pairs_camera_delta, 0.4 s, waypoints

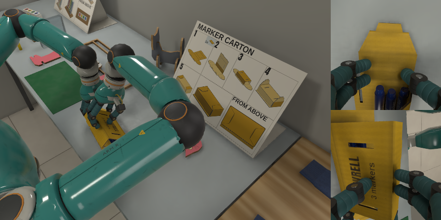R -200 35 837, -36 75 56, -77 11 -63, 29, tips 0 -28 147, 12 19 147, -12 19 147. L -235 20 960, 6 78 62, 85 -37 38, 39, tips 0 29 146, 12 -27 147, -12 -28 147. Base. Camera 712, -1 -71 -71

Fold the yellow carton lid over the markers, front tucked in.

R: position x=+2 y=+10 z=+7 rotation rx=+1.5 ry=+2.7 rz=-2.4 grip=-16 thumb thumb_x=+0 thumb_y=+9 thumb_z=-3 index index_x=+0 index_y=+0 index_z=+0 middle middle_x=+0 middle_y=+0 middle_z=+0 | L: position x=+0 y=+9 z=+9 rotation rx=-0.4 ry=+0.1 rz=-0.3 grip=+7 thumb thumb_x=+0 thumb_y=+4 thumb_z=+0 index index_x=+0 index_y=-7 index_z=+2 middle middle_x=+0 middle_y=+0 middle_z=+0 | base forward=+0 left=+0 turn_left=+0.0
